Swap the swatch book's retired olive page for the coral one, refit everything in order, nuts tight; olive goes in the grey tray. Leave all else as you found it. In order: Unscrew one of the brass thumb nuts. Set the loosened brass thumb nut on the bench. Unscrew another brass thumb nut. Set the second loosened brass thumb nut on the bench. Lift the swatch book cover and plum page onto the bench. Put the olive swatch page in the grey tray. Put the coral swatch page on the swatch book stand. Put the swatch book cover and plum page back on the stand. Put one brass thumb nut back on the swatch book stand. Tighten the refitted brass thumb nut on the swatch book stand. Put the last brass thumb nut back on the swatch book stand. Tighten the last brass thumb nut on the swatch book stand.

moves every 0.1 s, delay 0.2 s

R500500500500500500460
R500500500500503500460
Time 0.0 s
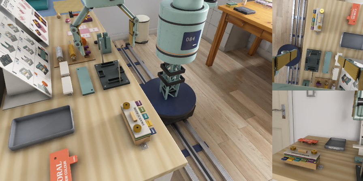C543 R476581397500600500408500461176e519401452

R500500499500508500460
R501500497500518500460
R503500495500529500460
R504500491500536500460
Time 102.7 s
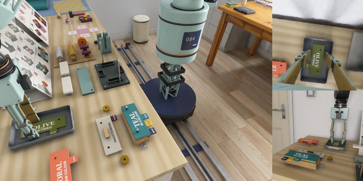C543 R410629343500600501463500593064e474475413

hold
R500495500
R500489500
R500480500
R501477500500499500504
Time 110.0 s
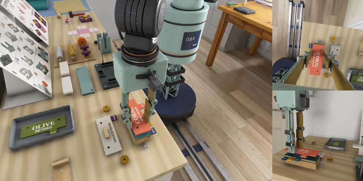C543 R505615342500600500408500462054e529434405

R500505500
R500505500
R500505500
R500505500
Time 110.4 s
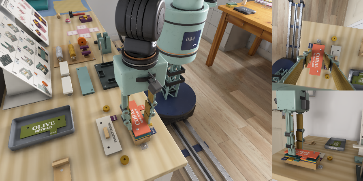C543 R505618342500600500408500462054e529436404

R500505500
R500504500
R500502500
R500501500
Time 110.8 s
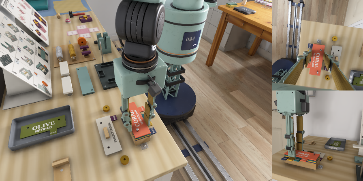C543 R505620342500600500408500462054e529437404

hold
hold
R500500500500500500511
hold
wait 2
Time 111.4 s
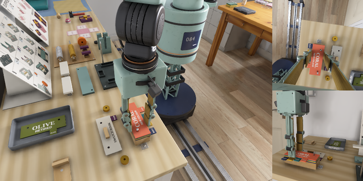C543 R505620342500600500408500462061e529437403

R500498500
R500494500
R500486500
R500478500
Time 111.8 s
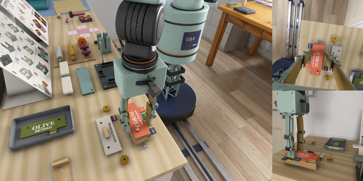C543 R505619342500600500408500462066e529437404

R497478500500500500503
R493485500
R480494498
R463497496
